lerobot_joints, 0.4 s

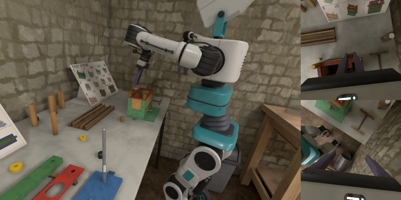R joints 130 66 -106 129 -65 97 19, 320 -265 272, 0 0 -100, 68 -73 0, 122. L joints 103 11 -101 85 -93 84 93, 530 30 180, 25 10 -96, 34 -94 -1, 21. Torso joints 376. Base. Camera -89 823 430, 49 -80 -34, -83 -55 10
{"right_j1.pos": 130.2, "right_j2.pos": 66.4, "right_j3.pos": -106.3, "right_j4.pos": 128.7, "right_j5.pos": -64.9, "right_j6.pos": 96.5, "right_j7.pos": 18.6, "right_grip.pos": 95, "left_j1.pos": 102.6, "left_j2.pos": 11.0, "left_j3.pos": -101.3, "left_j4.pos": 84.6, "left_j5.pos": -92.6, "left_j6.pos": 83.6, "left_j7.pos": 93.2, "left_grip.pos": 16, "t1.pos": 375.5, "forward.pos": 0.0, "left.pos": 0.0, "turn_left.pos": 0.0}

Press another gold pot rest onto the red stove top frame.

{"right_j1.pos": 130.2, "right_j2.pos": 66.4, "right_j3.pos": -106.3, "right_j4.pos": 128.6, "right_j5.pos": -64.9, "right_j6.pos": 96.5, "right_j7.pos": 18.6, "right_grip.pos": 95, "left_j1.pos": 102.4, "left_j2.pos": 3.8, "left_j3.pos": -100.1, "left_j4.pos": 80.4, "left_j5.pos": -92.1, "left_j6.pos": 84.5, "left_j7.pos": 96.3, "left_grip.pos": 0, "t1.pos": 375.5, "forward.pos": 0.1, "left.pos": 0.0, "turn_left.pos": 0.0}
